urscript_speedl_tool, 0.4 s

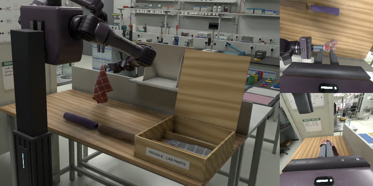R -212 385 1921, -81 21 55, 56 1 83, 2. L -236 276 1899, 1 100 -1, -84 2 54, 21. Base. Camera 1544, 1 28 96, 100 -4 0

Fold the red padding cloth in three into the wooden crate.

speedl(in_tool([0.039, -0.013, -0.085, -0.04, -0.54, 0.00]), a=5) # right
rq_move(255) # right
speedl(in_tool([-0.002, 0.075, -0.008, 0.26, 0.05, -0.44]), a=5) # left
rq_move(185) # left
set_base([0.000, 0.000, 0.000])
